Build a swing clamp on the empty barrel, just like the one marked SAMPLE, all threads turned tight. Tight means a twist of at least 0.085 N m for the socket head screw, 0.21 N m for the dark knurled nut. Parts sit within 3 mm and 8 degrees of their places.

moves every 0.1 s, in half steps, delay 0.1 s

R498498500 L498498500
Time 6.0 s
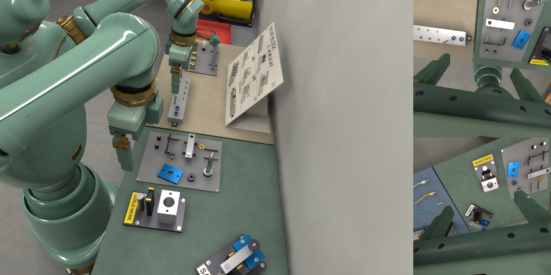C550 R479609328500600500518500598110e426576283 L496632409501600500481500402110e468591475

B499500505
B495500518
R498500502 B491500535
R496498504 B487500550
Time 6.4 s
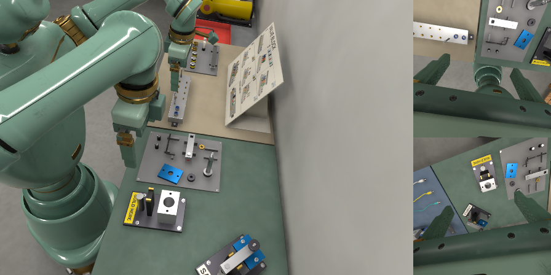C550 R480609332500600500514500599110e428576285 L494632413500600500485500401110e465591477

B485501561
B483501567
B483500567
L498500500 B484500562
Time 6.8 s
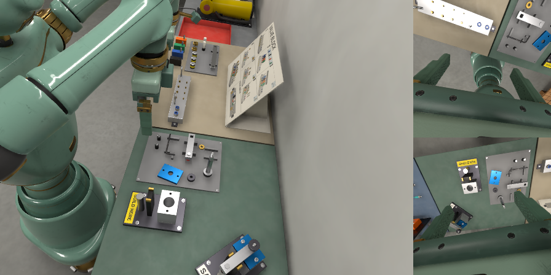C550 R482609353500600500496500600110e439576296 L481632435500600500503500400110e443591492

B487500551
B491500536
B496500518
hold
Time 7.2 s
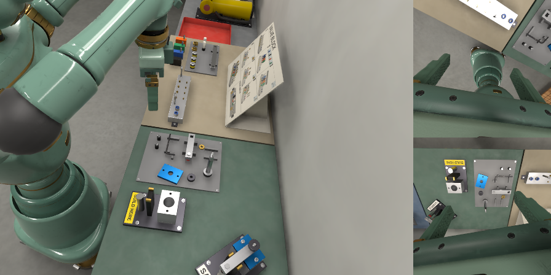C550 R481609369500600500483500599110e446576308 L468632450501600500516500401110e421591502

hold
hold
hold
hold
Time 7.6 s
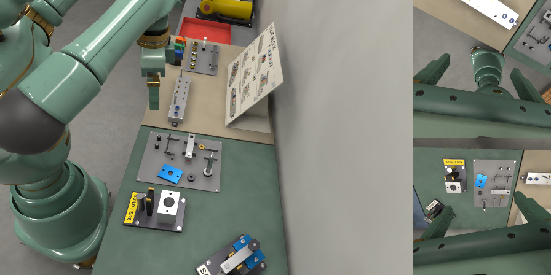C550 R481609369500600500483500599110e447576308 L468632450500600500516500401110e420591503

hold
R511512499500510500495 L500500516500494500500
R525528501500524500485 L498498537500488500500
R542548505500538500500 L494500559500484500500
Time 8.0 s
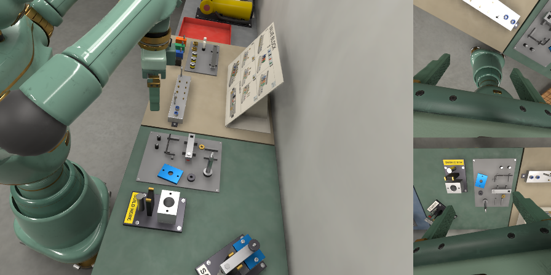C550 R482611368500600500488500599095e447577308 L469632452500600500519500402110e419591503

R555562505500548500488 L493500569500480500500
R561572504500554500500 L494500560500482500500
R565576504500558500489 L495498542500486500500
R566576502501560498500 L496498522
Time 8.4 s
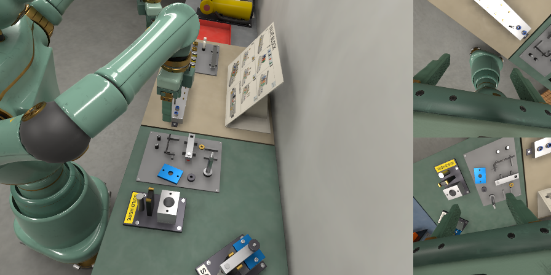C550 R494624370500600500524500597073e454584310 L468632465501600500531500405110e413593509

R565576504499560498489
R567576504499560498500
R567576504501560498488
R567576504501560498500
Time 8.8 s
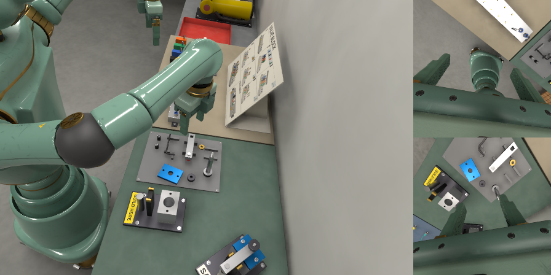C550 R509641370500600500563501578050e461594315 L467632467501600500533500406110e411593511

R565576504501560498491
R561572504501556498500
R551568504501548498500
R532554503501528498500
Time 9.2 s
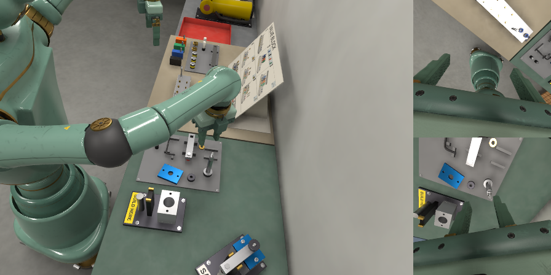C550 R522657371499600500589501545040e467604323 L468632467501600500533500406110e411593511

R514540502501510498500
R502520501
hold
hold
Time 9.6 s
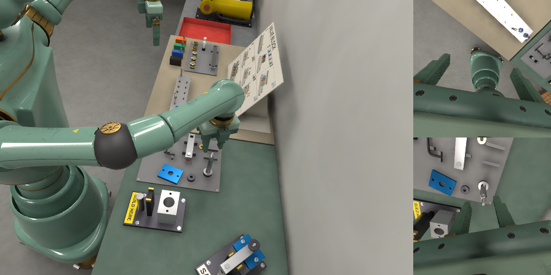C550 R525664371500600500593500537040e469610326 L468632466501600500533500406110e411593511

hold
hold
hold
R498496501 L496498499
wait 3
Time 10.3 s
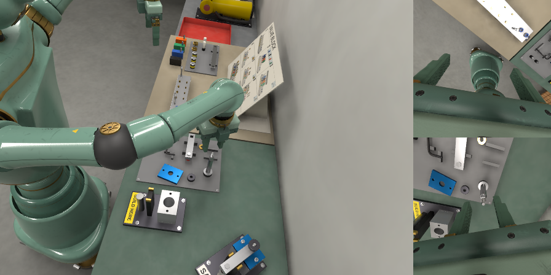C550 R525664372500600500593500538040e469610326 L467632466501600500533500406110e411593511

R502512492498510499490
R506526487498516499500
R505536489500512500500
R502540492
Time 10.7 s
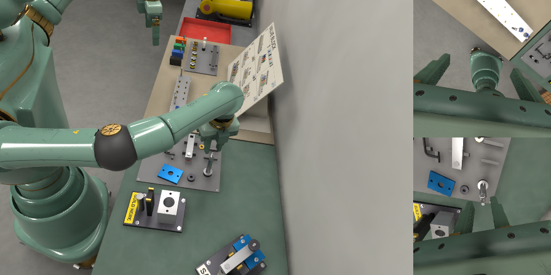C550 R526666370500600499595500532030e469612325 L467632466501600500533500406110e411593511

R499538498
R498532499
R500518500
hold
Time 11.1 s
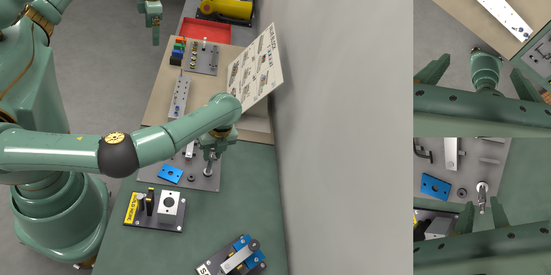C550 R526675370500600500595500530030e470616324 L467632466501600500533500406110e411593511

hold
R498498499501500498470
hold
hold
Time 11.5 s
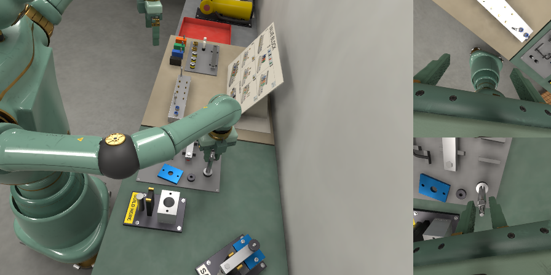C550 R526675370500600500595500530011e470616324 L467632466501600500533500406110e411593511

hold
hold
hold
R499480498
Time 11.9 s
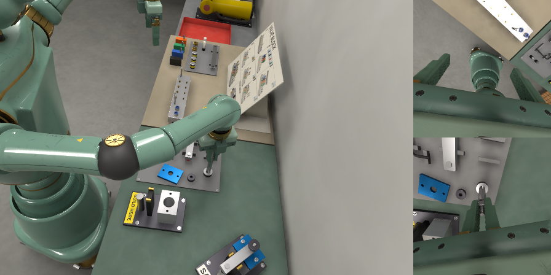C550 R526675370501600500595499530011e469616324 L467632466500600500533500406110e411593511

R495462495
R481446478500506500500
R465440461500512500500
R454440442500518500500
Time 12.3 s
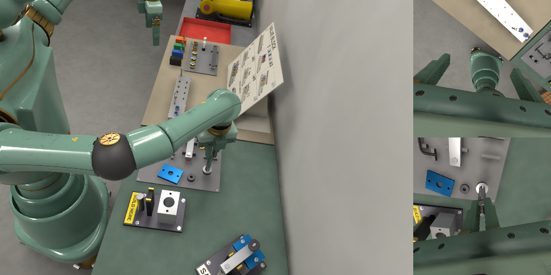C550 R523666365501600500596499526011e467610317 L467632467500600500533500406110e411593511

R444446431500522500500
R440448425499522502500
R440448425499522502500
R439448427499522502500
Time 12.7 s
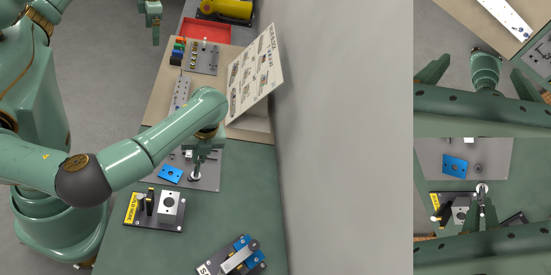C550 R512656352501600500599499513011e462606303 L467632466500600500533500406110e411593511

R439448427500522500500
R440450425500522500500
R443458428499520502500
R458496449499514502500
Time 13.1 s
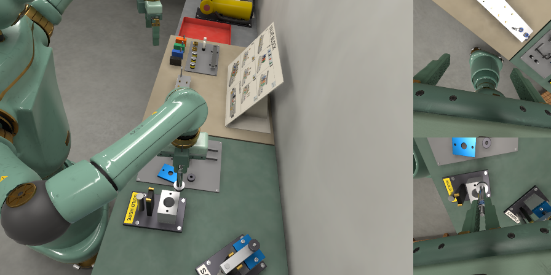C550 R500646337502600500600498497011e451602287 L467632466500600500533500406110e411593511

R476534473499508502500
R490550491
R497540497500502500500
R498520499
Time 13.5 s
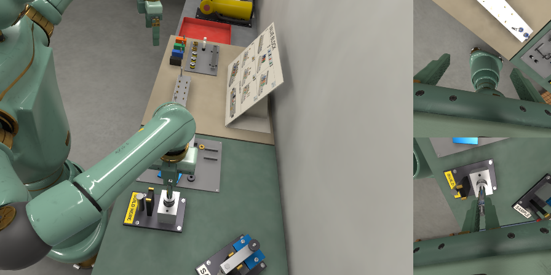C550 R496653332501600500600499492011e446605280 L467632466500600500533500406110e411593511

hold
hold
hold
R500502500
R498506499
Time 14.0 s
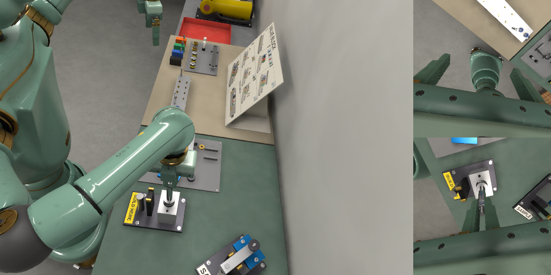C550 R496654332501600500600499492011e446606279 L467632466501600500533500406110e411593511

R498508499499500502500
R500510500
R499510502
R498510501
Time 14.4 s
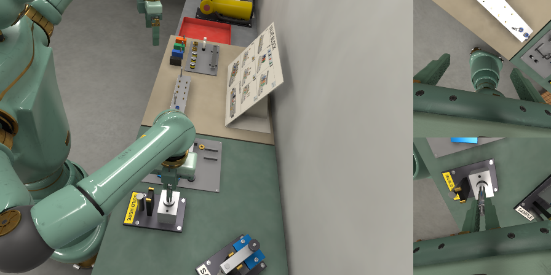C550 R496657332500600500600500492011e446607279 L467632466501600500533500406110e411593511

R498508499
R498506499
hold
R500500500
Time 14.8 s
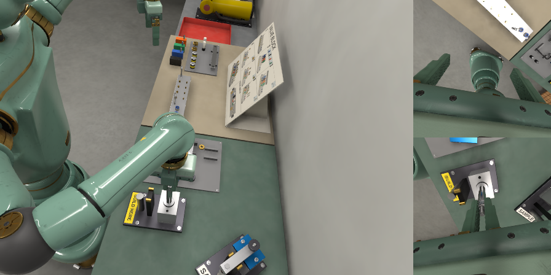C550 R496659332500600500600500492011e446608279 L467632466501600500533500406110e411593511

hold
hold
R498514499
R498530499
R498542499
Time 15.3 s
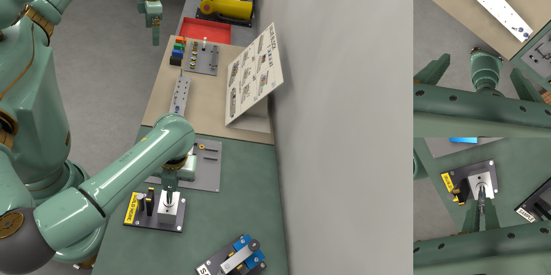C550 R496660332500600499600500492011e446609279 L467632466501600500533500406110e411593511

R498544501
R498540501
R498534499
R498520499
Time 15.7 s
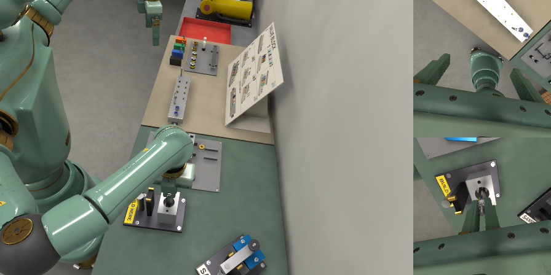C550 R496669332500600499600500492011e447613278 L467632466500600500533500406110e411593511

hold
hold
R500500500500498500515
hold
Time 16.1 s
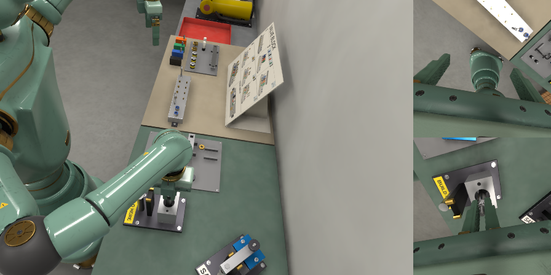C550 R496672332500600499600500492011e447614278 L467632466501600500533500406110e411593511

R498500499500500500500
hold
hold
hold
R500482500
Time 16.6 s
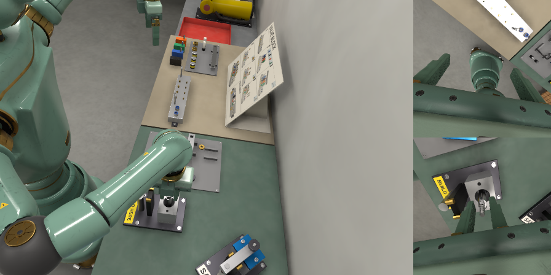C550 R496672332500600499600500492026e447614278 L467632466501600500533500406110e411593511

R500462500
R498442506
R498434514500502500521
R497452541500506500500
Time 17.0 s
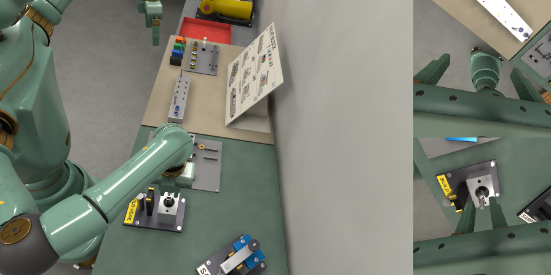C550 R496665332500600499600500492026e447611279 L467632466501600500533500406110e411593511

R493480569500512500524
R493506585500514500500
R494520588500516500514
R493540577500516500500
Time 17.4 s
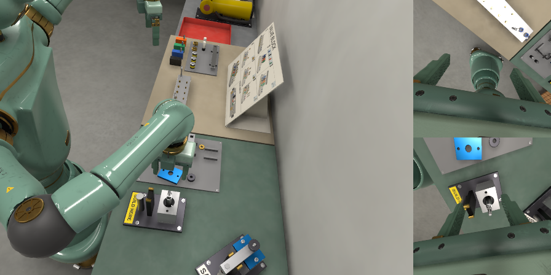C550 R495660345500600499599499485067e452608286 L467632466501600500533500406110e411593511

R495560565502516501511
R494578550502516501500
R495586540502516499500
R495586532502514499500
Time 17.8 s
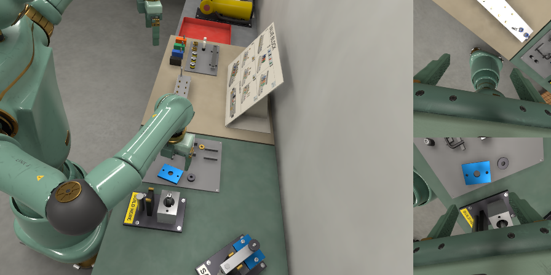C550 R494674360499600499596500472092e461616297 L467632466501600500533500406110e411593511

R496580522502512499500
R499564512
R499544504500502500500
R500522500
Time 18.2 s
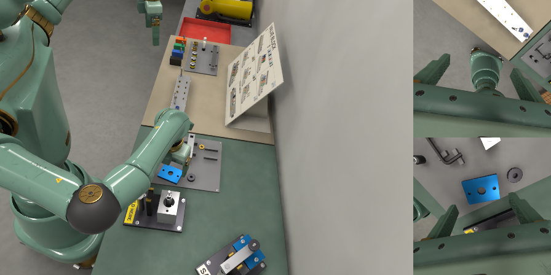C550 R494688364500600500594500465092e463623299 L467632466501600500533500406110e411593511

hold
hold
R498498499
R498500499501500498493
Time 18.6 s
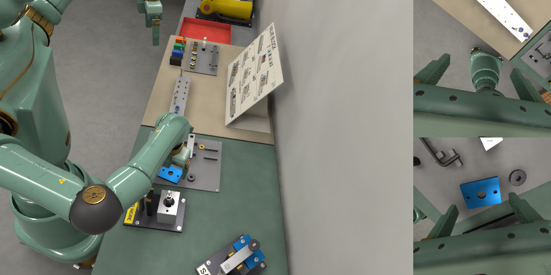C550 R494691364500600500594500465092e463625299 L467632466501600500533500406110e411593511

R498514499501502498500
R500526500501504498500
R500532500501502498500
R500530500
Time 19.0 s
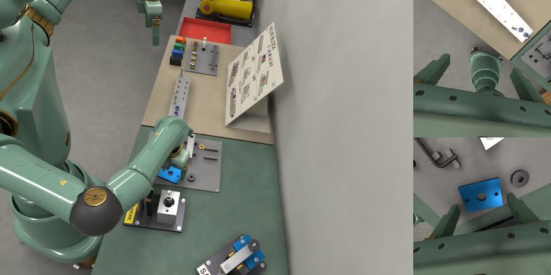C550 R494695364501600500593499464085e463626299 L467632466501600500533500406110e411593511

R498518499
hold
hold
R500498500500500500460
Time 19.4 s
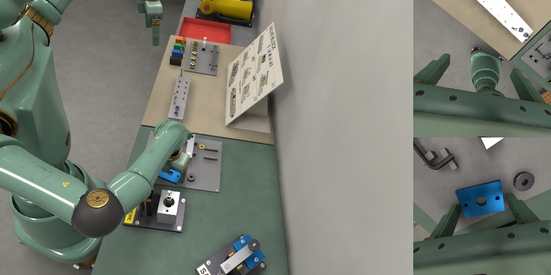C550 R494698364501600500593499464085e463629299 L467632466501600500533500406110e411593511

R500498500500500500460
R498500499500500500460
R498500499500500500490
R498500499500500500490
R500500500500500500490
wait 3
